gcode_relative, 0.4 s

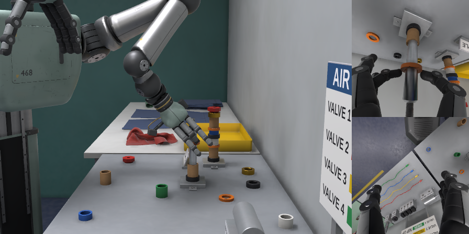R 433 -219 438, 0 0 -100, 0 100 0, 126, tips 0 -75 145, 23 74 147, 0 74 147, -23 74 147. L 437 321 140, 39 49 -78, -79 62 -1, 36, tips 0 29 129, 23 -77 145, 0 -24 131, -23 -78 145. Base. Camera 1152 -734 445, -59 79 -18, 80 60 0

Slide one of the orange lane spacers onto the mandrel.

T1 G91 G1 X0.1 Y0.1 Z0.0
T2 G91 G1 X-0.1 Y0.3 Z-41.7 A0.4 B-0.4 C1.2 S20.5
T2 M100 (thumb) 0.0 1.1 0.4
T2 M100 (middle) 0.0 1.2 -0.2
